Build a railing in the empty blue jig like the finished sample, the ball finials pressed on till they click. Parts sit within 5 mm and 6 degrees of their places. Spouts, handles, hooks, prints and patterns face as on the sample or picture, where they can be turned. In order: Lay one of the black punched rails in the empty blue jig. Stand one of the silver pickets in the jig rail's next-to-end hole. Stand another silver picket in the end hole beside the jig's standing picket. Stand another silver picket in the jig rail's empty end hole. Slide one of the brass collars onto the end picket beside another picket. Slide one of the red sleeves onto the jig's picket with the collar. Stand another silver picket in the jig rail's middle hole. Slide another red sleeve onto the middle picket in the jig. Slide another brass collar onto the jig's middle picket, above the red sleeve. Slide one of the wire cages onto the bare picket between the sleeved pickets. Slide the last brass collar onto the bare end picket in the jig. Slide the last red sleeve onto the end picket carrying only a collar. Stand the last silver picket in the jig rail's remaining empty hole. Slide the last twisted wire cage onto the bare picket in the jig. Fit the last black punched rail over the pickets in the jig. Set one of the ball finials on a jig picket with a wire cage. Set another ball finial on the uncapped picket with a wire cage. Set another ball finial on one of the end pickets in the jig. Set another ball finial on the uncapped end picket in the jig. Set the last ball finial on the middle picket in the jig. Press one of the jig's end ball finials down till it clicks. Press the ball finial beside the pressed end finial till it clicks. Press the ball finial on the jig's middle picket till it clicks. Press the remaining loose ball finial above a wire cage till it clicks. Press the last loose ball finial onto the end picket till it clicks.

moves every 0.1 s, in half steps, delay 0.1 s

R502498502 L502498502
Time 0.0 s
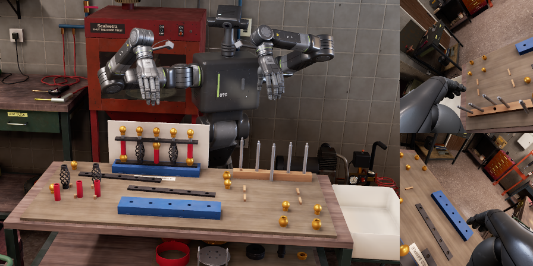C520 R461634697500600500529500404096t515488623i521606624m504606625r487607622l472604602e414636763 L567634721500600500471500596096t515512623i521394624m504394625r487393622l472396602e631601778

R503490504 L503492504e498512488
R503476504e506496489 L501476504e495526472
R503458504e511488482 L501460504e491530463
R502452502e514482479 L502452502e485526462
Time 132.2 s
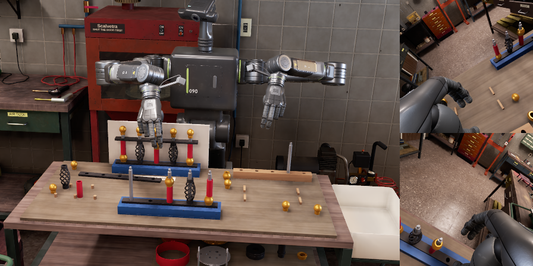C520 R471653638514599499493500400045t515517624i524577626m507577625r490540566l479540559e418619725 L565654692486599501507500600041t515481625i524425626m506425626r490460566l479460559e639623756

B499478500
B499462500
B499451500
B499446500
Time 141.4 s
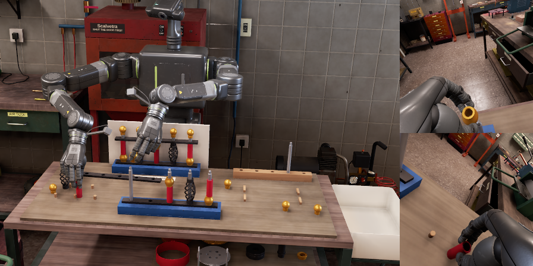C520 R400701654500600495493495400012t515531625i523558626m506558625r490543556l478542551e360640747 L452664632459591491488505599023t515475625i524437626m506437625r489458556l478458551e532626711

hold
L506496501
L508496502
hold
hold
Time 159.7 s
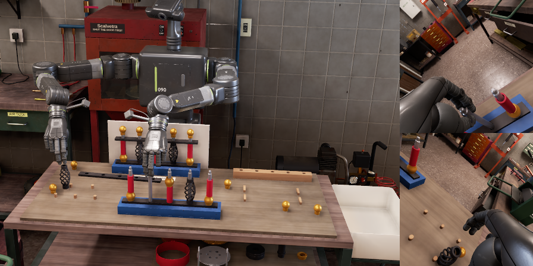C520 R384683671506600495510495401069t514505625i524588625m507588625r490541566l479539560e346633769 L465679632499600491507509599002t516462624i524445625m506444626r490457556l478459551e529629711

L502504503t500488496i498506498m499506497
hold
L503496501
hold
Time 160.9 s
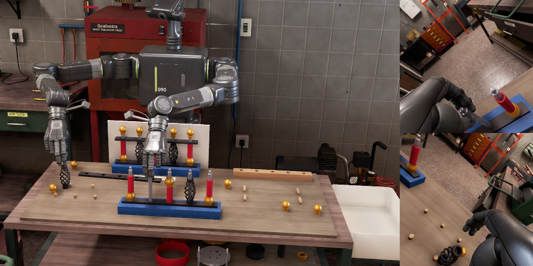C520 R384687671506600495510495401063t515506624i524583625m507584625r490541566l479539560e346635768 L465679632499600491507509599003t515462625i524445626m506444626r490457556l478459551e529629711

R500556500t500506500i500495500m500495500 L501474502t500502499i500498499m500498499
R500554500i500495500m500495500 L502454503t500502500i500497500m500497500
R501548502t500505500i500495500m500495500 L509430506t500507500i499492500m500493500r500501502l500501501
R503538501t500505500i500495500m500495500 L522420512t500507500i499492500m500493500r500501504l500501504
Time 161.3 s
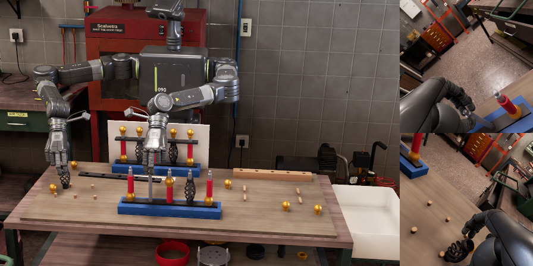C520 R384698670506600495510495401051t515512624i524577625m507578625r490541566l479539560e346639768 L464674632499600491507509599009t515465624i524442626m506441625r490457556l478459551e530626711

R503520501i500495500m500495500 L548420524501502502500l500501503
Rt500504500i500496500m500495500 L577430537503502505500m501498500r500501506l501501505e591460509
R504498502t500504500i500496500m500495500 L602446547505500508500r500501505l501501504
Rt500504500i500496500m500495500 L614458554508500509500r500501505l501501504
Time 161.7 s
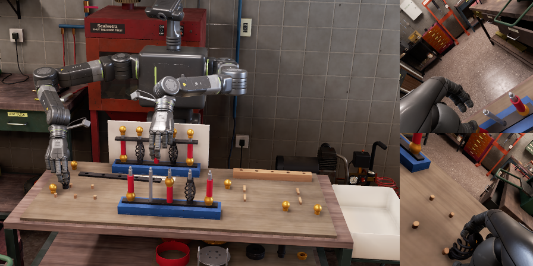C520 R384702670506600495510495401040t515517624i524571625m506572625r490541566l479539560e347640767 L474660637497600492508508599022t515471624i523435625m506435625r490459562l478460556e545619713

Rt500504500i500496500m500495500 L619474558508500509500r500500502
Rt500504500i500496500m500494500 L616484557508502509500r500500501
Rt500504500i500496500m500494500 L617496559508502509500e619512551
Rt499500500i500496500m500500499 L616506557510502508500e611514558
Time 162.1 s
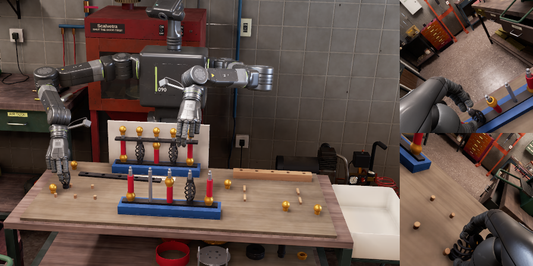C520 R385702670506600495510495401031t515521624i524567625m506567626r490541566l479539560e347640767 L495655647491600496507505600022t515471624i523435625m507435625r490460566l479461559e569620720

Rt500502500i499500500m500498499 L608520553507500507500e598516559
Rt500507499i500499500m500496499r500500499l500500499 L592532546507500507500
Rt501512498i500497499m500494498r500500497l500500497 L566540534
Ri500496499m500494498l501500497 L539536521
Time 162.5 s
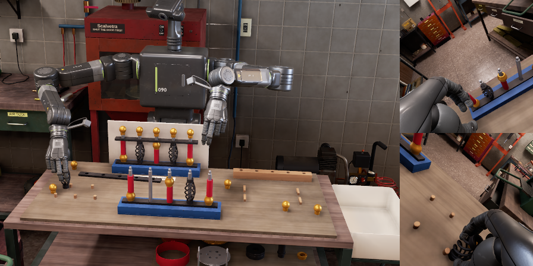C520 R384702670506600495510495401029t515522624i524566626m507566626r490541565l478539558e347640767 L516660657486599500508501600022t515471624i523435625m507435625r490460566l479461559e586624731

Rt501512498i499494499m499493498r500500497 L517522508
Rr500500497l501501498 L505510504
Rl500500498
Rr500500497l500500498
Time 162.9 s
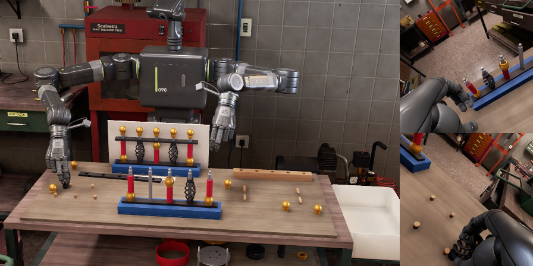C520 R384702670506600495510495401028t515522625i524565626m506565626r491541562l479540556e347640767 L518664658486599501508500600022t515471624i523435625m507435625r490460566l479461559e588625733

Rl500500498
Ri499495498r499500497l500501498
hold
Rr500501498l500501498 Lt500505501i500494501m499503498
Lt499517502i498481502m499515486
Lt500530501i497468501m499523466
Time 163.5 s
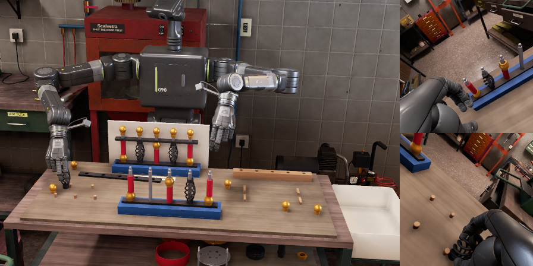C520 R384702670506600495510495401028t515522625i523565625m506565626r490541558l478541552e347640767 L518664658486599501508500600025t515474625i523431626m506437624r490460566l479461559e588625733

Rr500501499l500501499 Lt500534498i493468497m500518460
Lt501525497i494480496m501507469
Lt500513497i495492497
Rr499501499 Lm500500494
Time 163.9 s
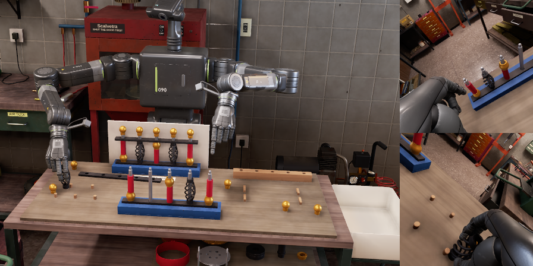C520 R384702670506600495510495401028t515522625i523565625m506565626r490542557l478542551e347640767 L518663658486599501508500600067t515510624i516397625m506458580r490460566l479461559e588625733

Lm500499496
hold
R501484502 Lm500499498
R501468502
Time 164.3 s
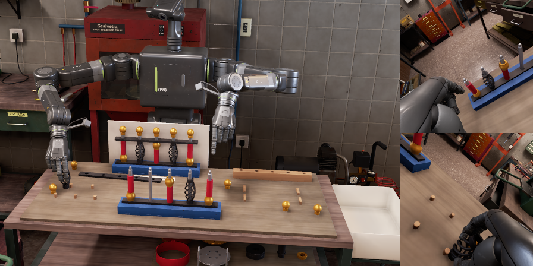C520 R384702670506600495510495401028t515522625i523565625m506565626r490543556l478542551e347640767 L518663658486599501508500600071t515513623i515396624m506457575r490460566l479461559e588625733

R511444495e499478498
R526428489e505472485
R549418477t500513497
R569416467
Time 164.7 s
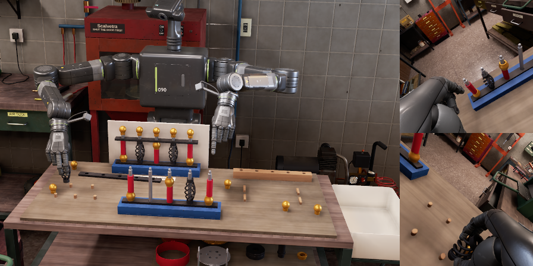C520 R388690668506600495509494401028t515522625i523565625m506565626r490543556l478542551e348635765 L517663658486599501508500600071t515513623i515396624m506457575r490460566l479461559e588625733

R584418457
R591420453i499494499
R593424452
R595428452
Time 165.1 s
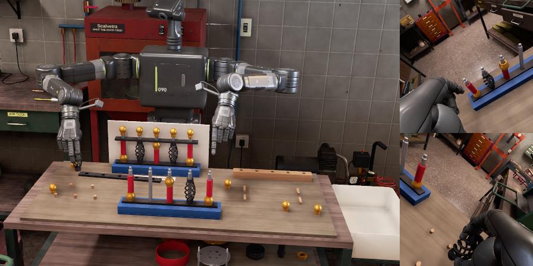C520 R405676659506600495510495401028t515522624i523565626m506565626r490543556l478542551e355631752 L518664658486599501508500600071t515513623i515396624m506457575r490460566l479461559e588625733

R595432452e565464427
R597438451
R598438449
R599444450
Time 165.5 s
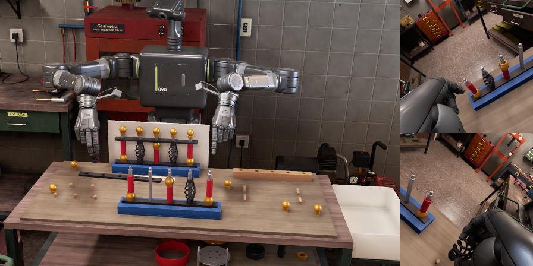C520 R420665651506600495510495401028t515522624i523565626m506565626r490543556l478542551e369625738 L518663658486599501508500600071t515513623i515396624m506457575r490460566l479461559e588625733

R600446449
R602452448
R604460447e611472447
R604468447
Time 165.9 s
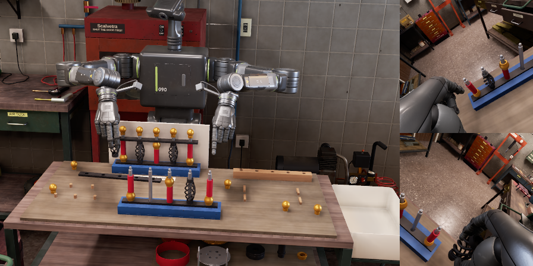C520 R440656640506600496510495401028t515522624i523565626m506565626r490543556l478542551e388620727 L518664658486599501508500600071t515513623i515396624m506457575r490460566l479461559e588625733

R595484452
R582496458
R558514469
R535522481
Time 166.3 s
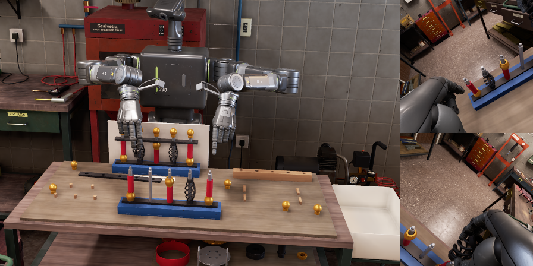C520 R458654631506600496510495401028t515522624i523565626m506565626r490543556l478542551e408619721 L518664658486599501508500600071t515513623i515396624m506457575r490460566l479461559e588625733

R515518493
R503508501
R499500503
hold
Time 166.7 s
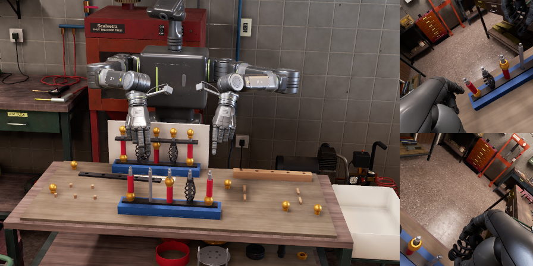C520 R461657629506600495510495401028t515522624i523565626m506565626r490543556l478542551e410621720 L518664658486599501508500600071t515513623i515396624m506457575r490460566l479461559e588625733

hold
hold
hold
R495496503
R493496504
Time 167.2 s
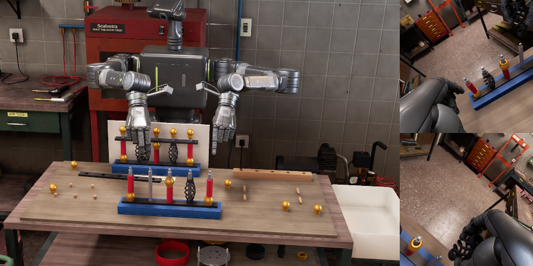C520 R461657629506600495510495401028t515522624i523565626m506565626r490543556l478542551e410621720 L518664658486599501508500600071t515513623i515396624m506457575r490460566l479461559e588625733

hold
hold
hold
R507502507
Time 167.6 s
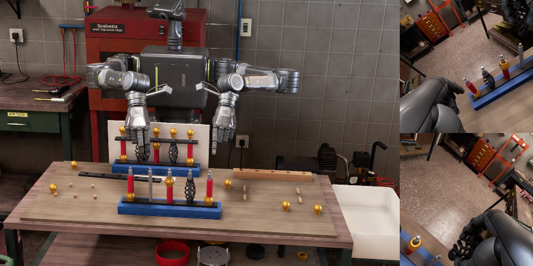C520 R461657629506600495510495401028t515522624i523565626m506565626r490543556l478542551e410621720 L518664658486599501508500600071t515513623i515396624m506457575r490460566l479461559e588625733

R517508513
R521512515
R518510514
R510510508
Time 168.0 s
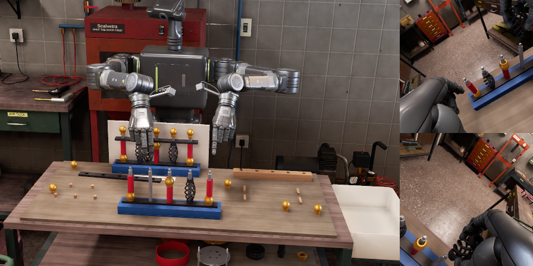C520 R464659631506600495510495401028t515522624i523565626m506565626r490543556l478542551e410622720 L518664658486599501508500600071t515513623i515396624m506457575r490460566l479461559e588625733

R503510505
R498514504
R498516504
R497522502
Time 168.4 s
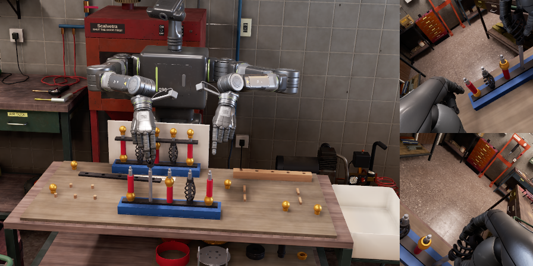C520 R465662631506600495510495401028t515522624i523565626m506565626r490543556l478542551e410623720 L518664658486599501508500600071t515513623i515396624m506457575r490460566l479461559e588625733

R498524504
R498532504
R498536504e499516498
R498548504e501520497
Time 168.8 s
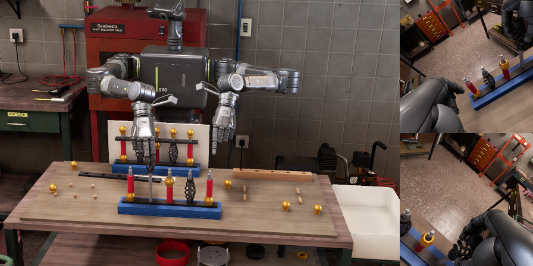C520 R465669631506600495510495401028t515522624i523565626m506565626r490543556l478542551e409627720 L518664658486599501508500600071t515513623i515396624m506457575r490460566l479461559e588625733

R498554504e501524497
R498562504e498530501
R498564504
R498566504
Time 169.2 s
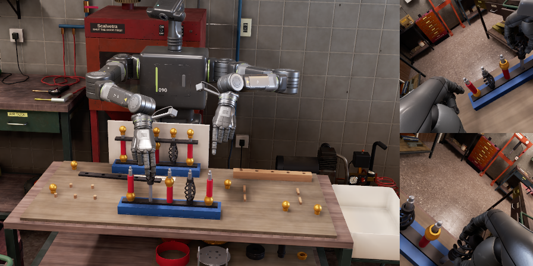C520 R465680631506600495510495401028t515522624i523565626m506565626r490543556l478542551e409632720 L518663658486599501508500600071t515513623i515396624m506457575r490460566l479461559e588625733

R497564502
R498554504
R499538503
R499520503
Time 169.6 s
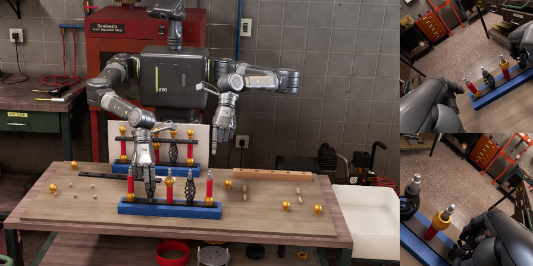C520 R465691632506600495510495401028t515522624i523565626m506565626r490543556l478542551e409638720 L518664658486599501508500600071t515513623i515396624m506457575r490460566l479461559e588625733

hold
Rt501512498i499493498m501494498
hold
hold
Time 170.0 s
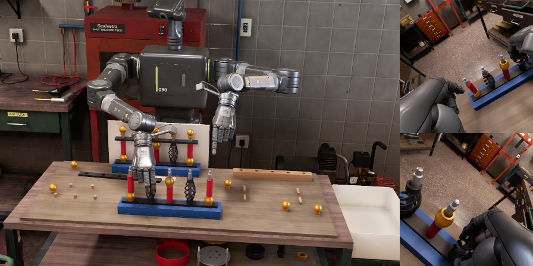C520 R465692631506600495510495401028t515522625i523565625m507565626r490543556l478542551e410638720 L518664658486599501508500600071t515513623i515396624m506457575r490460566l479461559e588625733

Rt501507499i500497499m500497499
Rt500501500i500501500m499500500
R498494504t500499500m499501500
R498490504t500499500i500502500m500502500
R498476504t500498500i500502500m500502500
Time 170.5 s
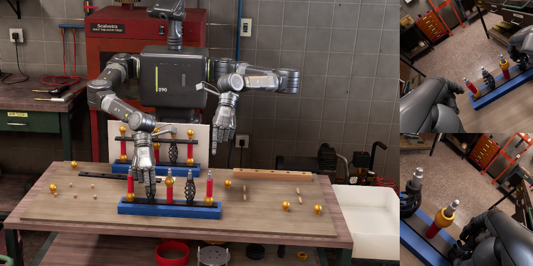C520 R465692632506600495510495401031t515520625i523566626m506566626r490543556l478542551e409638720 L518664658486599501508500600071t515513623i515396624m506457575r490460566l479461559e588625733

R499458503t500498500i500503500m500503500
R498434501t500493500i500510500m500510500r500500503l500499503
R497416502t500496500i500509500m500509499r500499504e502456496
R497406502t500499500i500506500r500498507l501498506e502448499
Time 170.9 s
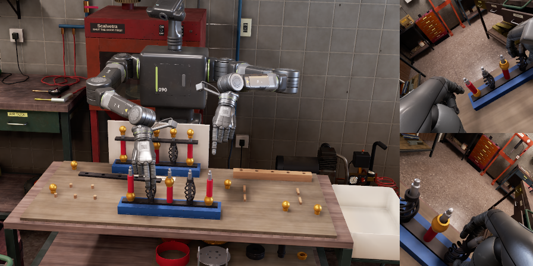C520 R465684631506600495510494401042t514516625i523574626m506573626r490542558l478541552e409633720 L518664658486599501508500600071t515513623i515396624m506457575r490460566l479461559e588625733

R496406505l500499503
R487418517r500501503l500500503
R475436532500502496500r500500502l500500502
R454462555500508488500r500500502
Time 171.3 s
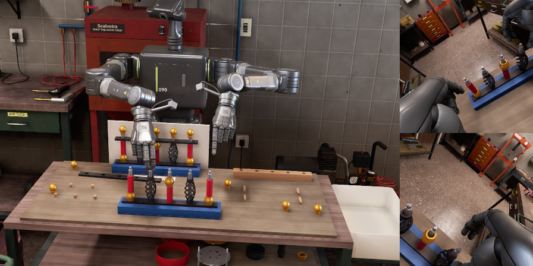C520 R464667633506600495509494401046t515517625i523577626m506577625r490541563l478540557e405625721 L518664658486599501508500600071t515513623i515396624m506457575r490460566l479461559e588625733

R438484574502514480500
R426506586502518473500r500500501l501500501e371514547
R425524591503520470500r500499501
R427540590502520468500
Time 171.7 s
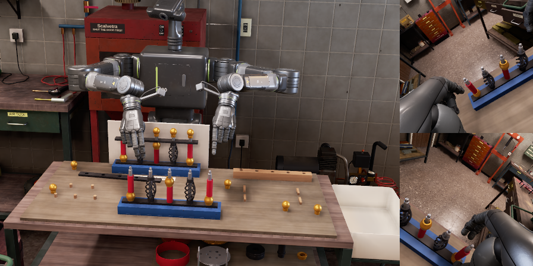C520 R453665646519598494499494400045t515517625i523577626m506577625r490541565l478540559e382626729 L518664658486599501508500600071t515513623i515396624m506457575r490460566l479461559e588625733

R434550586503520470500l500499501
R442556574501516476500
R451554561501512483500
R469548541501506490500
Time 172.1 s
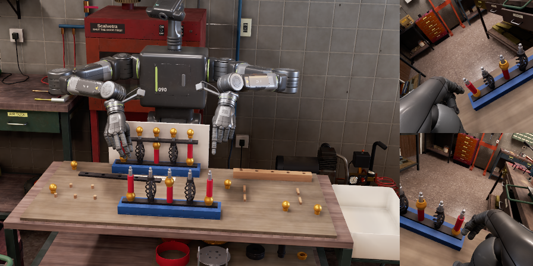C520 R441674661535593491486495401045t515517625i523577626m506577625r490540566l478539560e365635741 L518663658486599501508500600071t515513623i515396624m506457575r490460566l479461559e588625733

R483538525
R494524513
hold
hold
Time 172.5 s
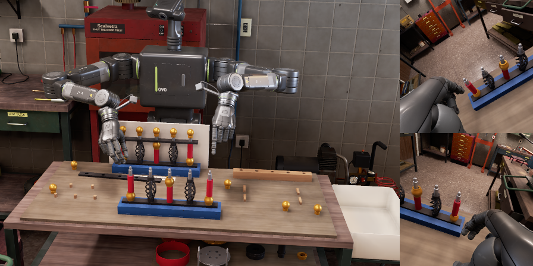C520 R438681665537592490484496401045t515517625i523577626m506577625r490540566l478539560e362638745 L518664658486599501508500600071t515513623i515396624m506457575r490460566l479461559e588625733

hold
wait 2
R500496500e504490495
hold
R503496501
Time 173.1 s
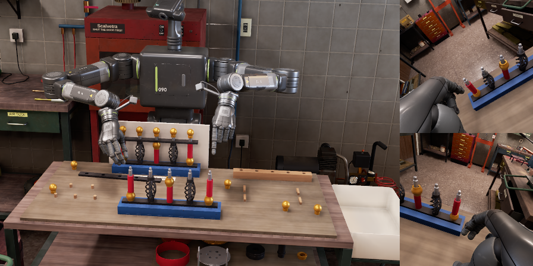C520 R438681665537592491484496401045t515517625i523577626m506577625r490540566l478539560e362637744 L518664658486599501508500600071t515513623i515396624m506457575r490460566l479461559e588625733

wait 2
R499498503
hold
Rt500497500i499504501m500495498
Rt500488501i497514501m499480487
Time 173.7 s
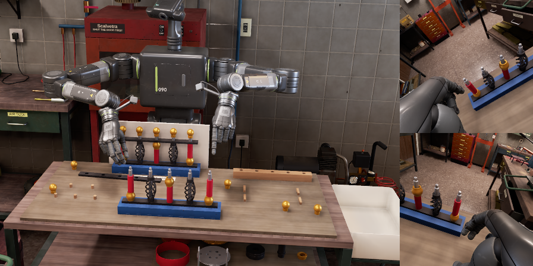C520 R438681665537592491484496401046t515517625i523577626m506577625r490540566l478539560e362637744 L518664658486599501508500600071t515513623i515396624m506457575r490460566l479461559e588625733

Rt501478500i495523500m499472471
Rt501476498i494523497m500474458
Rt501483497i495514496m501487465
Rt500491498m501496480
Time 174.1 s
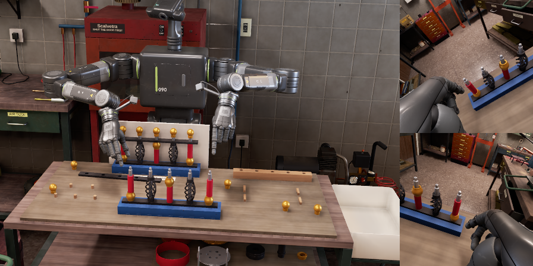C520 R438681665537592491484496401065t515494624i518602625m505545588r490540566l478539560e362637744 L518664658486599501508500600071t515513623i515396624m506457575r490460566l479461559e588625733

Rm501499492
hold
Rm500500499
R496498505t500503501i499497500
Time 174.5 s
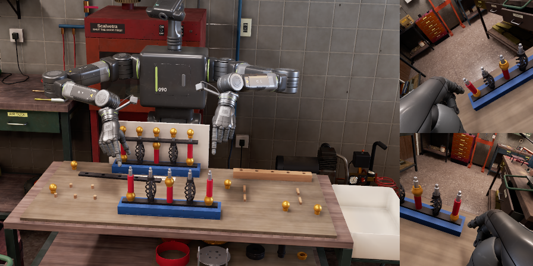C520 R438681665537592491484496401070t515488623i516601625m506543574r490540566l478539560e362637744 L518664658486599501508500600071t515513623i515396624m506457575r490460566l479461559e588625733

R483500515t500509501i499492500
R468502527t500511501i500490500
R447508543t500512500
R429516556t500510497i500492490
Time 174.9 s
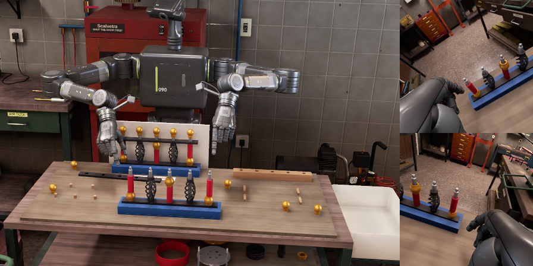C520 R433682669537592490485496401053t515499624i515590626m506544574r490540566l478539560e358637749 L518664658486599501508500600071t515513623i515396624m506457575r490460566l479461559e588625733

R415524565t500511491i500489484
R411530569t501513483i501490483
R410536570i501491491
R411540572t500510491i500497497
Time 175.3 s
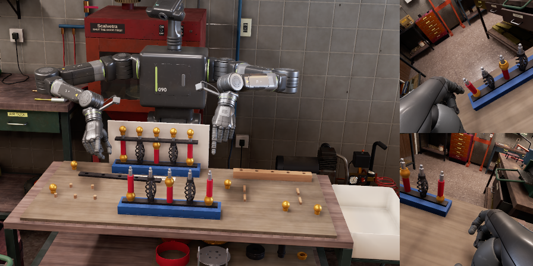C520 R417687682537592490484496401030t517515610i516577608m506544574r490540566l478539560e347638767 L518663658486599501508500600071t515513623i515396624m506457575r490460566l479461559e588625733

R413544568t499503497i500496500
R416548566t500504499
R427550557t500500499i500498499
R439552550t501503499i501496498m500500498r500501498l501500498
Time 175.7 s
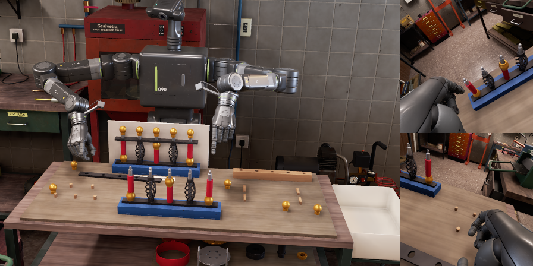C520 R401696694537592490484496401024t516520606i516573608m506544574r490540566l478539560e341637786 L518663658486599501508500600071t515513623i515396624m506457575r490460566l479461559e588625733

R460546534t500499500i500499500m500500499r500501500l501500500
R477538519t500501500i500497500r500500499l501500500
R493522507i500502501m500500501r500500501l500500501
R499508503
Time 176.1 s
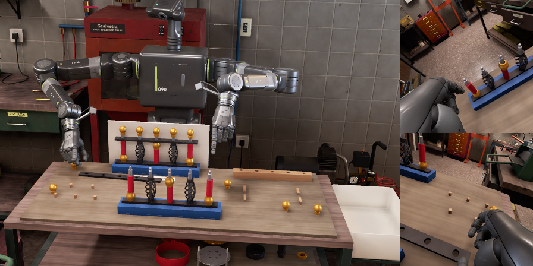C520 R395704699537592491485496401021t516521606i517571607m506544574r490540565l479539559e340637791 L517663658486599501508500600071t515513623i515396624m506457575r490460566l479461559e588625733

Rr500500501
hold
hold
R501498502
hold
hold
R503498501
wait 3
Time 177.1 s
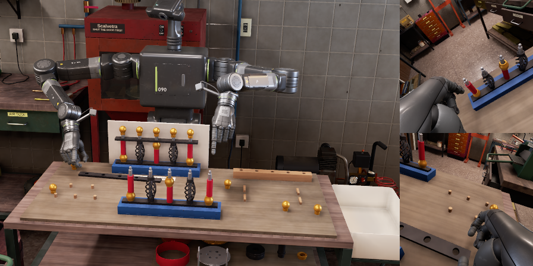C520 R395704699537592491484496401022t516521606i517573608m506544574r490540566l479539560e340637791 L518663658486599501508500600071t515513623i515396624m506457575r490460566l479461559e588625733

R501514502
R503528501
R503544501501500502500
R503544501
R501542502e504510483
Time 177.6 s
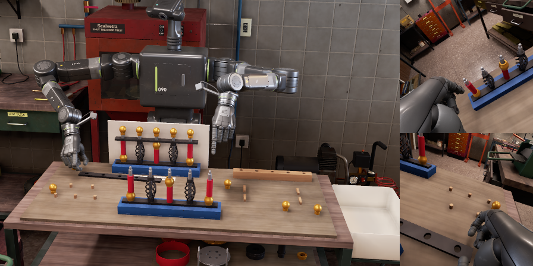C520 R395710698537593491485496401022t516521606i517573608m506544574r490540566l479539560e340640788 L518663658486599501508500600071t515513623i515396624m506457575r490460566l479461559e588625733

R501532502e503506486
R501516502
hold
Rt500500501
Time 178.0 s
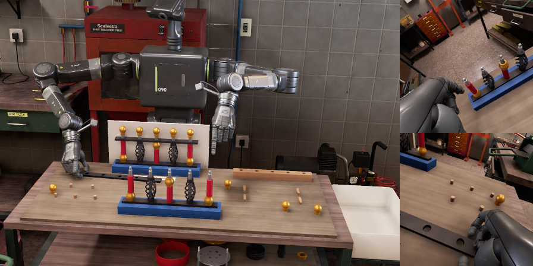C520 R395715699537593491485496401022t517522605i517573608m506544574r490540566l479539560e341640787 L518663659486599501508500600071t515513623i515396624m506457575r490460566l479461559e588625733

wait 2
R500500500t500504501i500495500
R500494500
Ri500495500
Rt500503500i500495500
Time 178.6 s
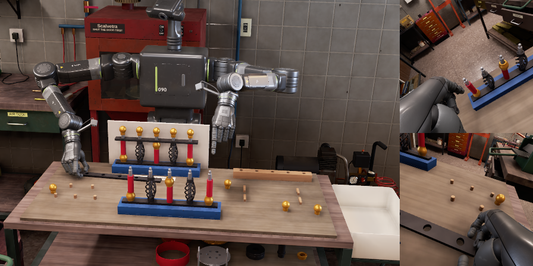C520 R395715699537593491485497401017t517524606i517568608m506544574r490540566l479539560e341640787 L518663659486599501508500600071t515513623i515396624m506457575r490460566l479461559e588625733

Ri501495500
Rt501502500i501495500
Rt501503500i500500499
Rt500502500
Rt500507497i501491496m500500499r500500499l500500499
